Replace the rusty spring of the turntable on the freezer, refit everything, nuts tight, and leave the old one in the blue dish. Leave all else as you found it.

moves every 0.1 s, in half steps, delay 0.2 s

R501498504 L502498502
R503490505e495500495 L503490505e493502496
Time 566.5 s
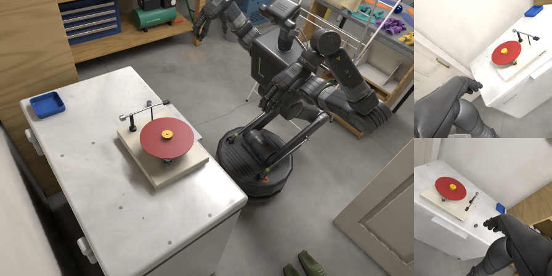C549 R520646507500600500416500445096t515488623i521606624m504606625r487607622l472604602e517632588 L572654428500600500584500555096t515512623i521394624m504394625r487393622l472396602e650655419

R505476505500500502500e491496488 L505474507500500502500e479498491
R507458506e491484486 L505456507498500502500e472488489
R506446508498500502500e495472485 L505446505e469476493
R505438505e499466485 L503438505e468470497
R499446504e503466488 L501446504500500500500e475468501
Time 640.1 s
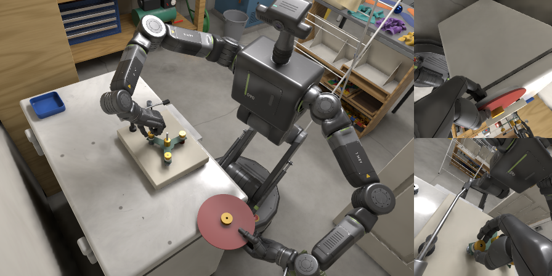C549 R470703426500600500587500550020t515529625i524564625m507564625r490540566l479539559e465638484 L551726345425476562518403485010t516465624i524440625m507440625r490457556l478459551e650690362

R502498502500388500500i500496500e523488460
R501498504500388500500t500506499i499499500m500498500
R499498504500388502500t500510498i499497498m500496499r500500498l500501499
R500498502500388502500t500514497i499496498m500494498r500500497l501500497e510476502
R501498504500386500500i499495498l501500497
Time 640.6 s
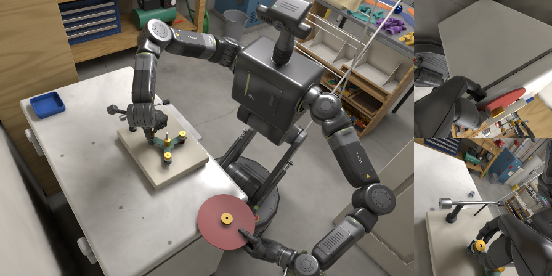C549 R470703426500600500512500599019t516528625i524562626m506563625r490540566l479539559e469636474 L551726345425476562518403485010t516465624i524440625m507440625r490457556l478459551e650690362

R501498504500386500500m500494498r500500497l501500497
R499498504500388500500r500500497l500500497e493478541
R501498504500386500500
R501498504500388500500t498511497r500500497l500500498
R499498504500388500500
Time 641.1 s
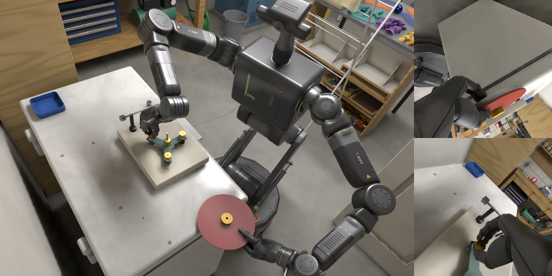C549 R470703426500600500422500562017t517530625i523562625m506562625r491540561l479539555e470630480 L551726345425476562518403485010t516465624i524440625m507440625r490457556l478459551e650690362

R499498504500388500500r500501497l500501498e477504591
R501498504500388500500
R501500504500388500500
R499500504498388498500m500494497r499501499l500501499e482538615 Li494529484
R499498504498394498500
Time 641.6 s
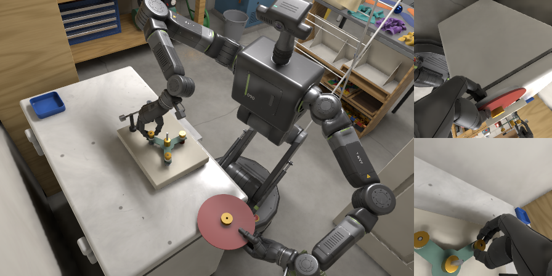C549 R470703426499600501406500467017t516531625i524562625m506562626r491541557l479540552e464630501 L551726345425476562518403485010t516465624i524440625m507440625r490457556l478459551e650690362

R499498504498404500500
R499500504498410500500t498511497r500501499l500501499 Lm498527483
R499498504498416498500
R499498504498424498500
R500498502498446498500 Lm499526484
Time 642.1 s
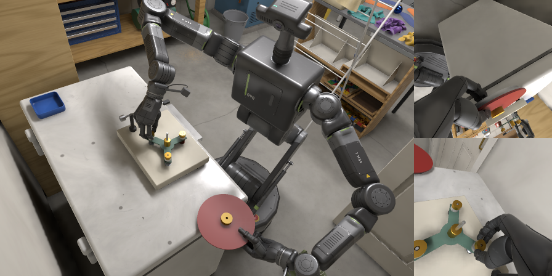C549 R470703426499600501474500403017t516531625i523562625m506563625r490542556l478542551e461642526 L551726345425476562518403485010t515465624i525440625m506440625r490457556l478459551e650690362

R498498502498474498500
Rt499510497i500496499r500501500
Rt499507498i500497499m500494498
hold
Rt499508498
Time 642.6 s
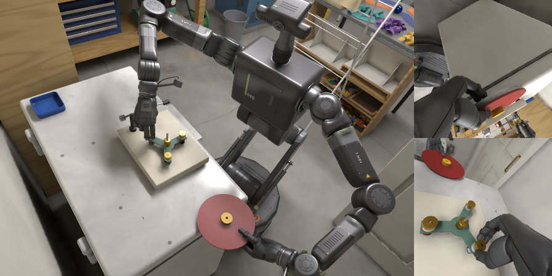C549 R470703426500600500499500400017t515531625i524562625m506563625r490542556l478542551e461644528 L551726346425476562518403485010t515465624i525440625m506440625r490457556l478459551e650690362

Ri499498500
hold
R502494502
R501482504
R501470504500504500500
R501468504500516500500
